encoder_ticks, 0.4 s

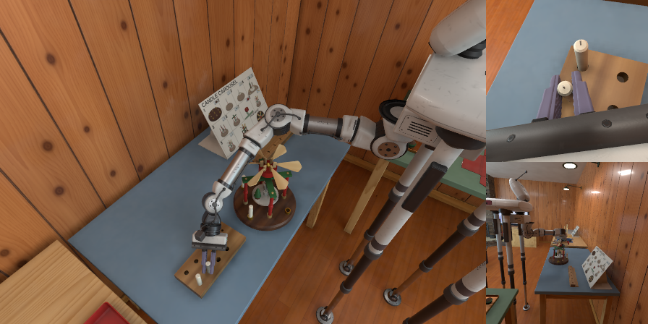R joints -14 92 -121 76 -29 30 109, 550 573 63, -36 62 -70, 86 50 0, 15. Torso joints 671. Base. Camera 228 832 990, 40 -57 -72, -81 -58 0
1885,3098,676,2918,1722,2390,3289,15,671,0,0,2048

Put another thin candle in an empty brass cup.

1893,3137,682,2943,1731,2396,3309,0,671,0,0,2048
